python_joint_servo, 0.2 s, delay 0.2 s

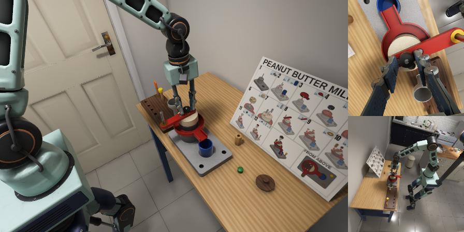R joints -19 30 -25 107 17 46 91, 501 -7 182, 1 0 -100, -96 28 -1, 34. Torso joints 411. Base. Camera 190 -466 640, 36 65 -67, 79 -59 -16
arm.servo_j([-0.328, 0.526, -0.431, 1.874, 0.297, 0.800, 1.593])
arm.gripper.move(0.034)
torso.move(0.411)
base.move(0.000, 0.000, 0.000)

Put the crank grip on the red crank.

arm.servo_j([-0.332, 0.470, -0.440, 1.843, 0.253, 0.883, 1.563])
